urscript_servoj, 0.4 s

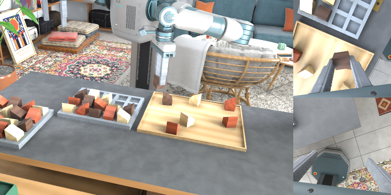R joints 107 29 -80 109 -70 102 -97, 514 -93 257, 0 0 -100, 0 -100 0, 128. L joints 85 83 -72 119 96 -102 6, 443 493 132, 0 0 -100, -52 -86 0, 39. Torso joints 621. Base. Camera 1329 1114 620, -70 -54 -47, -64 77 7
servoj([1.8728, 0.4982, -1.4010, 1.8944, -1.2139, 1.7759, -1.6853]) # right
rq_move(0) # right
servoj([1.4913, 1.4406, -1.2550, 2.0728, 1.6718, -1.7849, 0.0963]) # left
rq_move(178) # left
set_torso([0.621])
set_base([0.000, 0.000, 0.0000])

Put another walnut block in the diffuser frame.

servoj([1.8730, 0.4981, -1.3999, 1.8955, -1.2129, 1.7759, -1.6838]) # right
servoj([1.5110, 1.1538, -1.3037, 1.9473, 1.6213, -1.7783, -0.1125]) # left
rq_move(202) # left
set_base([0.000, 0.000, -0.0005])
